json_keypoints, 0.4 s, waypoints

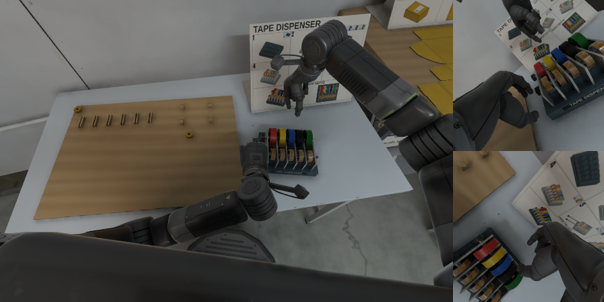R 537 -146 136, -39 -20 -90, 85 29 -44, 29, tips 15 17 124, 15 78 126, 6 44 74, -10 40 66, -21 39 59. L 383 -45 62, 39 2 -92, -92 -5 -39, 37, tips 15 -21 125, 23 -73 125, 6 -73 125, -10 -40 66, -22 -39 59. Base. Head 7 58. Camera 78 7 621, 50 7 -87, 12 -99 -1
{"right": {"points": [584.4, -121.6, 243.1, 516.3, -153.0, 146.3, 557.9, -138.8, 124.8], "thumb": [15.2, 16.8, 124.2], "index": [14.5, 77.5, 125.5], "middle": [6.1, 43.8, 74.4], "ring": [-9.6, 40.1, 65.9], "little": [-21.4, 39.2, 59.5]}, "left": {"points": [336.7, -48.3, 172.7, 356.8, -46.8, 51.0, 409.3, -44.2, 73.1], "thumb": [15.0, -20.9, 124.5], "index": [23.3, -72.7, 125.2], "middle": [6.4, -73.1, 125.0], "ring": [-9.9, -40.1, 65.9], "little": [-21.7, -39.1, 59.4]}, "base": [0.0, 0.0, 0.000], "head": [0.125, 1.009]}

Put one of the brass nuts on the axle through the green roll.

{"right": {"points": [584.4, -121.6, 243.3, 516.2, -152.9, 146.4, 557.9, -138.8, 124.9], "thumb": [15.4, 16.8, 124.2], "index": [14.5, 77.3, 125.5], "middle": [6.0, 43.9, 74.6], "ring": [-9.6, 40.3, 65.9], "little": [-21.5, 39.2, 59.6]}, "left": {"points": [325.2, -44.2, 198.2, 344.2, -42.8, 76.0, 399.1, -40.0, 99.1], "thumb": [15.1, -19.4, 124.5], "index": [23.3, -73.9, 125.2], "middle": [6.4, -74.3, 124.9], "ring": [-9.9, -40.1, 66.0], "little": [-21.5, -39.1, 58.9]}, "head": [0.122, 1.008]}
